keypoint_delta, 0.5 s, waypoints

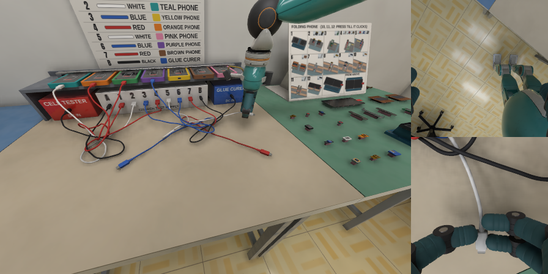R 129 224 389, 1 100 0, 32 0 95, 5, tips 0 -10 128, 12 10 130, -12 13 131. L -401 -235 -157, 0 100 0, 70 0 72, 126, tips 0 75 145, 12 -74 147, -12 -74 147. Base. Head -46 39. Camera 256, 0 63 78, 100 0 0

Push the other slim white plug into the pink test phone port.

R526474501511500502489500494t500514490i500488493m500485492 L500500500 E501500
